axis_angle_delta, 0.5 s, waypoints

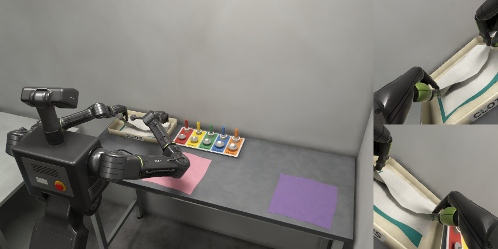R 627 -112 59, 29 4 -95, 94 15 30, 0, tips 14 44 125, 16 56 127, 6 45 63, -10 43 56, -22 42 51. L 618 92 59, 30 -4 -95, -95 11 -31, 0, tips 15 -44 125, 16 -57 127, 6 -45 63, -10 -43 56, -22 -42 51. Base. Camera -786 -870 1172, 76 32 -57, 36 -93 -5

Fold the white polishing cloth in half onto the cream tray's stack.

right position: -2.0 -0.2 -1.6; rotation: -0.14 0.99 -0.01 2.8; gripper: 0.0; thumb: 0.2 1.9 -0.7; index: 0.3 -1.8 -0.7; middle: 0.0 0.0 0.0; ring: 0.0 0.0 0.0; little: 0.0 0.0 0.0
left position: -2.3 -0.2 -1.5; rotation: 0.09 1.00 0.00 2.6; gripper: 0.0; thumb: 0.2 -1.9 -0.7; index: 0.3 1.9 -0.7; middle: 0.0 0.0 0.0; ring: 0.0 0.0 0.0; little: 0.0 0.0 0.0
base: 0.0 0.0 0.0
